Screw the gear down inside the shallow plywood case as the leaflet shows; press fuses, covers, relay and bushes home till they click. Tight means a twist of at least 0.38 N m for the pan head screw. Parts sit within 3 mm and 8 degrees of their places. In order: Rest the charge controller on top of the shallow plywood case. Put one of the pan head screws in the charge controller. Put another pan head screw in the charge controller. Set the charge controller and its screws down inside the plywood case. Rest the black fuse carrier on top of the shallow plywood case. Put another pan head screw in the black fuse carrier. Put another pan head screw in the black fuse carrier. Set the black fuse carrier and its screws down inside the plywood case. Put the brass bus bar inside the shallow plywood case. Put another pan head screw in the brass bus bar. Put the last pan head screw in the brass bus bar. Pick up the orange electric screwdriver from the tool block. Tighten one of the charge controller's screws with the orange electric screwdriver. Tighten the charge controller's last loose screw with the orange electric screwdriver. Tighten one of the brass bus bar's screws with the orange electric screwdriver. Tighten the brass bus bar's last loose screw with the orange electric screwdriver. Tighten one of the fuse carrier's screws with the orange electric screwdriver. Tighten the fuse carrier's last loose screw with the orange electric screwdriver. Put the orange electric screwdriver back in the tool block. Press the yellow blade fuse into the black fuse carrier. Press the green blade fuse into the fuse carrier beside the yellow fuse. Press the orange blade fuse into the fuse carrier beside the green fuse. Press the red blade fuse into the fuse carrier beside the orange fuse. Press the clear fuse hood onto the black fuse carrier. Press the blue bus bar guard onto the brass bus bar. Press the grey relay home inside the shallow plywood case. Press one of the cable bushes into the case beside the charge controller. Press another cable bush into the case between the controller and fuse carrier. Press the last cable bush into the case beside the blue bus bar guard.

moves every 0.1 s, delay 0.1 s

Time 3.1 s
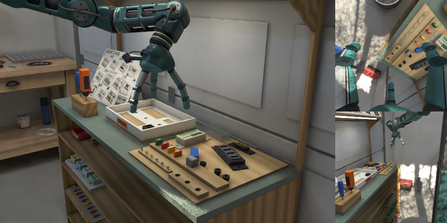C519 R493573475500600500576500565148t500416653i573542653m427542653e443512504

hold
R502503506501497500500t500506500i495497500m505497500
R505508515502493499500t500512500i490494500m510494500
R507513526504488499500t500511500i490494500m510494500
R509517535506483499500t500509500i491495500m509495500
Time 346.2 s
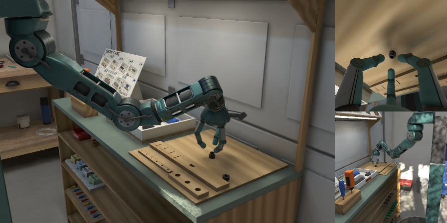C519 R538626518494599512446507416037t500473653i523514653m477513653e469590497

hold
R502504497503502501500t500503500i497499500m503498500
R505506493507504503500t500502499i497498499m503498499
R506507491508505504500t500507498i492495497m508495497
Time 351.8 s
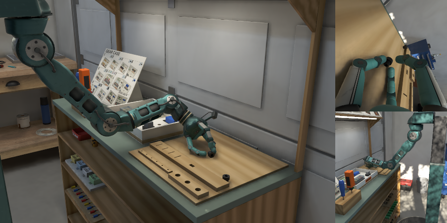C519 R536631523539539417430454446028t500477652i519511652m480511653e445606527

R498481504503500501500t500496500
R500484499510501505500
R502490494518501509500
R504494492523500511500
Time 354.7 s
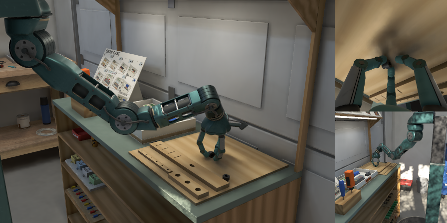C519 R539634516496599509439505421022t500479652i516509652m483510652e467593498

Rt500515493i483490490m517490490
Ri489494494
Ri496498498
Ri499499500m516490491
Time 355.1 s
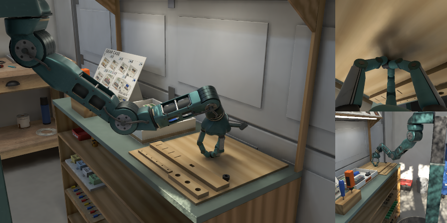C519 R539634516496599509439505421008t500481651i501501644m485509651e467593498

R500499500500500499500m516490491
R500496501497500498500
R499493502492499497500t500512495i499499499m515490492
R498493504485499494500
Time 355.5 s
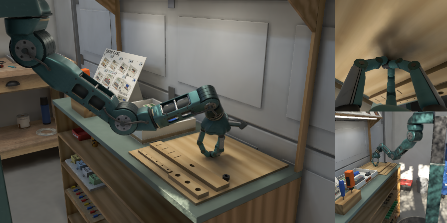C519 R539633516498600506439504421009t500481651i502501645m485509651e466594500

R497495505480500492500i500499499m514491492
R497497506476500490500t500511495i501500500m513491493
R497497505474500489500t500510496i502501501m511492494
R497497505473499489500t500509497i502501502m510493495
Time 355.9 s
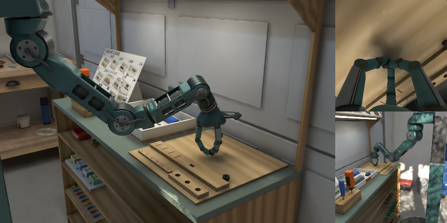C519 R539631517511596476439487422010t500481652i503502645m485509651e460599510

R497498505473499489500m509493495
R498498505473500489500t500508496i502501501m508493495
R497499505473500489500t500506497i503502502m506495497
R497500505473499488500t500504498i505503503m503496498
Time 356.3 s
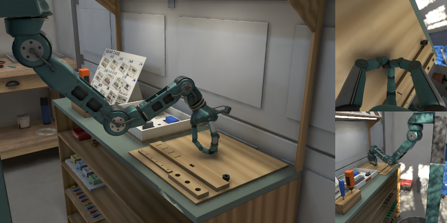C519 R538629518526576441435468431012t500481652i505503647m484509652e453603520

R498501505473499488500t500503499i505503503m503496499
R498501504476500490500t500504498i503502501m504495498
R498502503479500491500t500505498i501500500m505495497
R499504502484499493500t500506498i498499499m506494497
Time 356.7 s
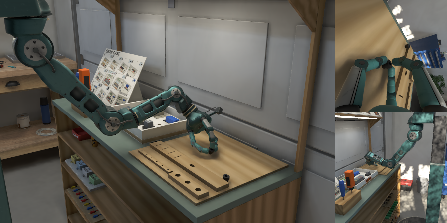C519 R538628519536545418430455445016t500481652i510506649m484509652e447605526

R499505501489499495500t500507497i496498498m509493495
R499503500495500497500t500509497i495497498m510492495
R500501500498500499500t500508497i497498499m509492496
Rt500507497i500500501m508493496
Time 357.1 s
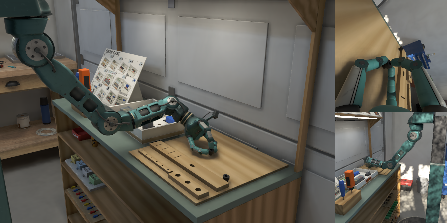C519 R537630520539531413427453451012t500482652i506503648m484509652e446606527

R500500500t500505498i503502502m506494497
Rt500503499i505503502m504496498
Ri505503502m503496498
Rt500502499i505503502m502497499
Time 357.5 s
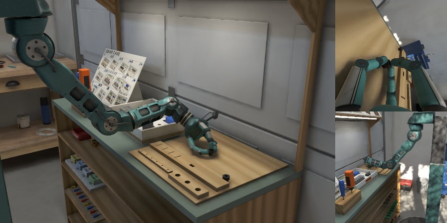C519 R537630520539530413427453451015t500481652i509505650m484509653e446606527

R500501499t500502499m502498499
Rm502498499
Rt500501499i502501501m502498499
Rm502498499
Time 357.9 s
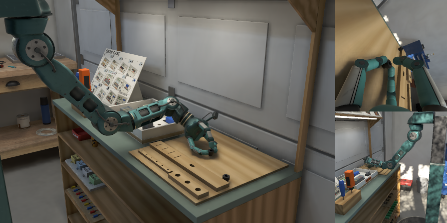C519 R537630519539530413427453451019t500480652i513507651m483510653e446606527

Rt500502499i501500500m503497498
Rt500506498i496498498m507495497
R500502500t500509497i492495496m510493495
R500504500t500510496i491495495m511492494
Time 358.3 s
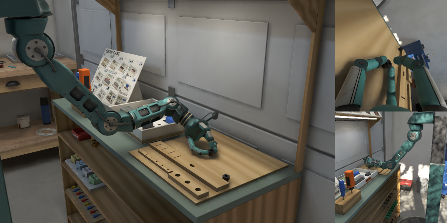C519 R537630519539530413427453451018t500481652i512507651m484509652e446606527

R500504500t500508497i495497497m510493495
R500503500t500506497i501500500m507495496
Rt500504499i504503503m505496498
Rt500502499i502501501m503498499
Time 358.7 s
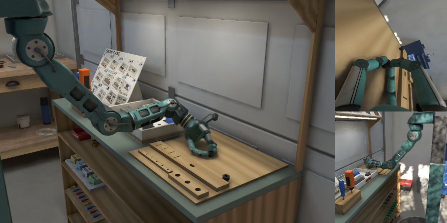C519 R537632519539530413427453451013t500481652i506504647m484509652e446606527

Rt500501500i498499499m501500500
Rt500499500i498499498m499500500
Rt500499500i500500499m499501500
Rt500498500i502501500m498501500
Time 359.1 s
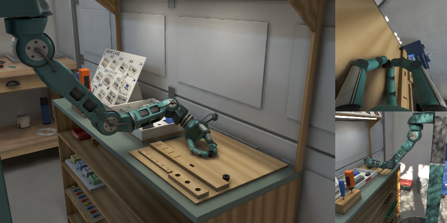C519 R537632520539530413427453451015t500480653i506504647m483510653e446606527

Rt500497499i503502500m498501499
Rt500496499i503502500m497502499
Rt500498500i506504502
Ri509505503m498501500
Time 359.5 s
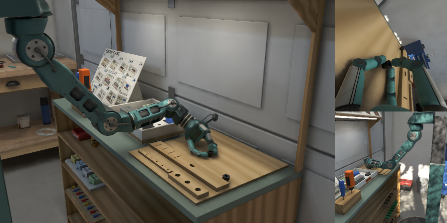C519 R537632519539530413427453451021t500476652i509505647m480511652e446606527

Ri508505504
R499498503
R497495506
R496489509t500499500i503502501m499501501
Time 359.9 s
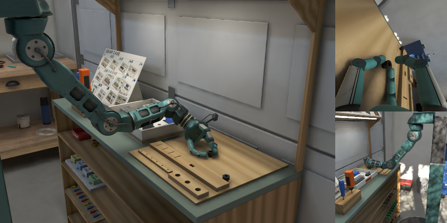C519 R537631520539530413427453451029t500476652i518510651m479512652e445606527

R496483509
R502479505495496503500i503502501
R510480499487490508500
R516481496481486512500t500499500
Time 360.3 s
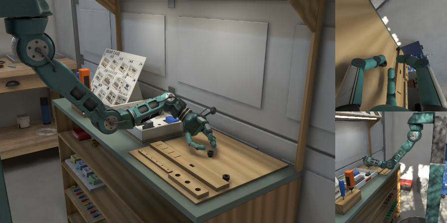C519 R537624523542527413431447450032t500475652i521512652m478513653e446605528

R519480496479484513500
R521481498478483513500
R521482501478482513500
R521484504478482513500
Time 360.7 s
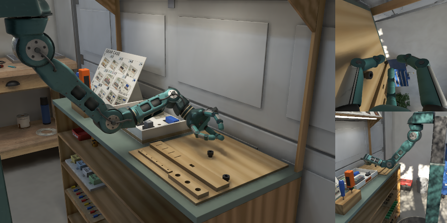C519 R546615522559510420455421457033t500475652i521512652m478513653e448604527

R521485505478481513500
R520488507479481513500
R519490509479481512500
R518492511479480512500
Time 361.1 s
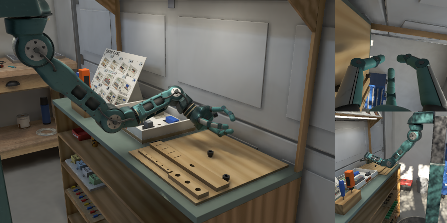C519 R555609525578500438482404477033t500475652i521512652m478513653e450603526

R517493512479480512500
R516495513479479512500
R514497514479479512500
R512500514480479512500
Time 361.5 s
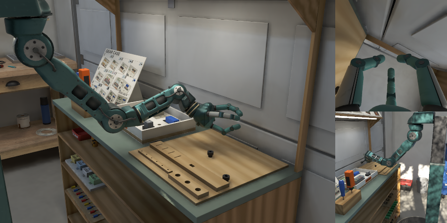C519 R563606531594500465502400506033t500475652i521512652m478513653e452602524

R510501515480479512500
R507503515480479511500
R505505514480478511500
R503506514480478511500
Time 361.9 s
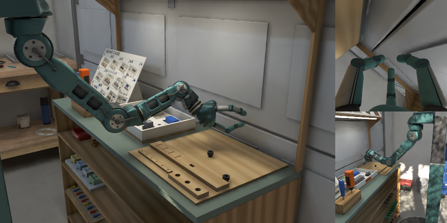C519 R567607538599510494512408537033t500475652i521512652m478513653e454602522

R501506513480478510500
R498508512480477510500
R496509510481477510500
R494510509481477509500
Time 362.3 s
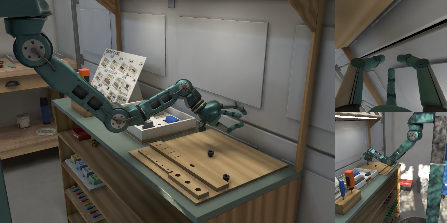C519 R567611545594528521507425566033t500475652i521512652m478513653e455601520

R492510507481477509500
R489510505481477509500
R488510503481477509500
R487511501481476508500
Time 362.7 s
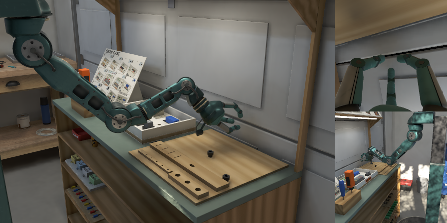C519 R562616548578548540490447584033t500475652i521512652m478513653e457600519

R485510498481476508500
R484510495481476508500
R484509492481476507500
R484508490481475507500
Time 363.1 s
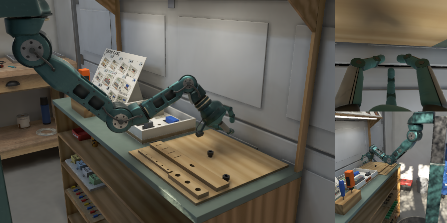C519 R555621547555569547464469588033t500475652i521512652m478513653e458599517

R484507488481475507500
R484506485481476506500
R484506482481476506500
R485505480482475506500
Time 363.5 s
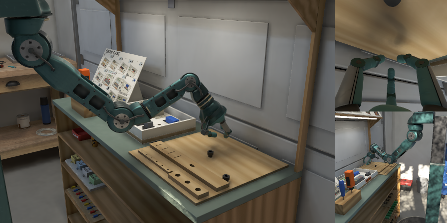C519 R548624541531586541435487575033t500475652i521512652m478513653e460598515

R486503479482475506500
R487502477482475505500
R489501475481475505500
R491500474482476505500
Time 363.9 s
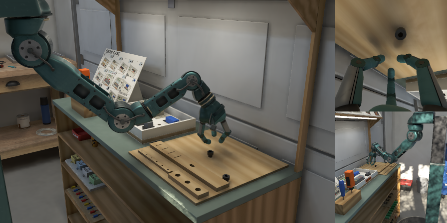C519 R541626531511597524412498548033t500475652i521512652m478513653e461597513

R493499476484479504500
R494500480487483503500
R495501485491487502500
R497501490494491502500
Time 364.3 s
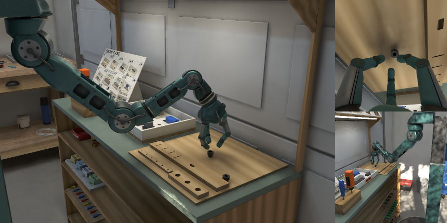C519 R538626521502600503402501521033t500475652i521512652m478513653e461598511

hold
R500500499
hold
hold
hold
